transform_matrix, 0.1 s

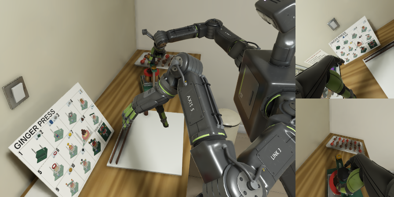R 498 -532 214, 40 -13 -90, -31 -95 0, 37, tips 15 11 125, 15 83 126, 6 44 74, -10 40 66, -21 39 59. L 450 196 307, 0 0 -100, -100 0 0, 96, tips 15 12 123, 21 -106 124, 4 -106 125, -13 -107 122, -28 -104 102. Base. Camera 385 726 736, 9 -84 -54, -99 -11 -1
right matrix: 0.860 -0.311 0.404 0.498 -0.281 -0.950 -0.134 -0.532 0.426 0.001 -0.905 0.214; gripper: 0.037; thumb: 0.015 0.011 0.125; index: 0.015 0.083 0.126; middle: 0.006 0.044 0.074; ring: -0.010 0.040 0.066; little: -0.021 0.039 0.059
left matrix: 0.001 -1.000 -0.004 0.450 -1.000 -0.001 -0.001 0.196 0.001 0.004 -1.000 0.307; gripper: 0.096; thumb: 0.015 0.012 0.123; index: 0.021 -0.106 0.124; middle: 0.004 -0.106 0.125; ring: -0.013 -0.107 0.122; little: -0.028 -0.104 0.102
base: 0.000 0.000 0.000

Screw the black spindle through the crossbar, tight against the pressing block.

right matrix: 0.912 0.006 0.410 0.497 0.004 -1.000 0.005 -0.533 0.410 -0.003 -0.912 0.214; thumb: 0.015 0.010 0.124; middle: 0.007 0.043 0.074; little: -0.022 0.039 0.058
left matrix: 0.001 -1.000 -0.003 0.448 -1.000 -0.001 0.000 0.195 0.000 0.003 -1.000 0.307
